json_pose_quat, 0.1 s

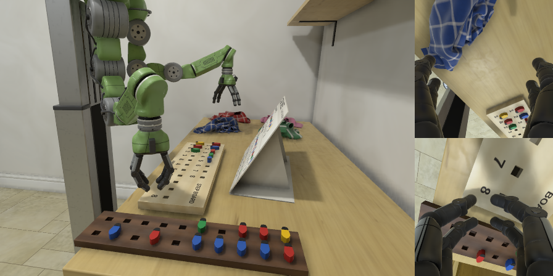R 267 -482 75, 0 1 -100, 96 28 1, 18, tips 19 -17 146, 18 17 146, -18 17 146, -18 -17 146. L 520 312 189, 0 0 -100, 73 -68 0, 126, tips 18 74 147, 18 -74 147, -18 -74 147, -18 74 147. Base. Camera 406 -1120 379, 1 96 -27, 100 0 1
{"right": {"position": [0.267, -0.482, 0.075], "rotation": [0.003, -0.599, -0.800, -0.006], "gripper": 0.018, "thumb": [0.019, -0.017, 0.146], "index": [0.018, 0.017, 0.146], "middle": [-0.018, 0.017, 0.146], "ring": [-0.018, -0.017, 0.146]}, "left": {"position": [0.520, 0.312, 0.189], "rotation": [0.002, 0.917, 0.398, 0.001], "gripper": 0.126, "thumb": [0.018, 0.074, 0.147], "index": [0.018, -0.074, 0.147], "middle": [-0.018, -0.074, 0.147], "ring": [-0.018, 0.074, 0.147]}, "base": [0.000, 0.000, 0.000]}

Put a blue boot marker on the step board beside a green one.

{"right": {"position": [0.244, -0.538, 0.076], "rotation": [0.001, -0.660, -0.751, 0.002], "middle": [-0.018, 0.016, 0.146], "ring": [-0.018, -0.016, 0.146]}}
